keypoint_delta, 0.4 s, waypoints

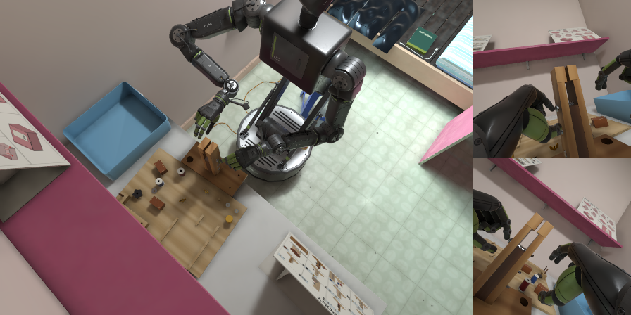R -129 1102 532, -44 65 -63, -37 -76 -53, 66, tips 15 6 125, 24 87 126, 6 88 126, -10 40 66, -21 39 60. L -43 1115 418, -86 50 -13, 37 77 52, 15, tips 15 -25 124, 15 -68 125, 7 -43 74, -10 -40 66, -21 -39 59. Base. Camera 1261, 1 93 36, 100 -1 0

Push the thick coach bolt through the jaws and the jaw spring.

R500500500500500500500500499t500500500m500501500r500500500l500500500 L493484490519523527509526514t500500500i500500500m500500500r500500500l500500499 B500500500
